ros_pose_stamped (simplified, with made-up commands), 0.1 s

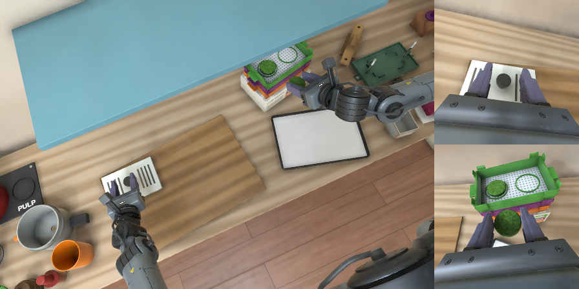R 522 26 185, 81 14 -57, 18 -98 1, 49. L 488 627 94, 87 0 -49, 0 -100 0, 50. Base. Camera 162 377 959, 34 -7 -94, -40 -91 -8
right_pose: {position: {x: 0.5217, y: 0.0259, z: 0.1853}, orientation: {x: -0.884, y: -0.080, z: -0.460, w: 0.039}}
right_gripper: {position: 0.0489}
left_pose: {position: {x: 0.4879, y: 0.6273, z: 0.0942}, orientation: {x: 0.862, y: -0.002, z: 0.507, w: 0.001}}
left_gripper: {position: 0.0503}
base: {forward: 0.0000, left: 0.0000, turn_left: 0.000}

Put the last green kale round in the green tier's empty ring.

right_pose: {position: {x: 0.5648, y: 0.0117, z: 0.2033}, orientation: {x: -0.885, y: -0.069, z: -0.460, w: 0.033}}
right_gripper: {position: 0.0454}
left_pose: {position: {x: 0.4883, y: 0.6272, z: 0.0945}, orientation: {x: 0.862, y: -0.002, z: 0.507, w: 0.001}}
base: {forward: 0.0001, left: -0.0001, turn_left: 0.000}
